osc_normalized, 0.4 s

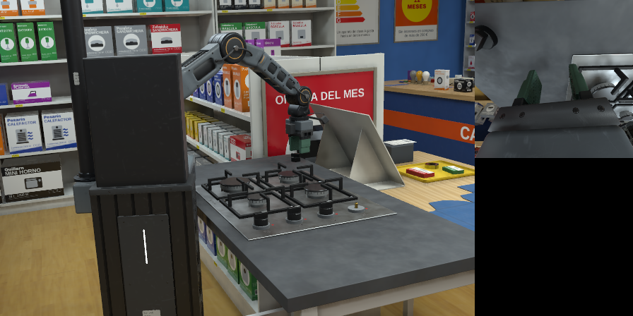R 369 -463 78, -1 0 -100, -88 -48 0, 50. Base. Camera -1466 -247 470, 98 0 -22, -1 -100 -5

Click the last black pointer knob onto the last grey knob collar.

[0.638, 0.010, -0.030, -0.006, -0.009, 0.028, -0.06, 0.000, 0.000, 0.000]
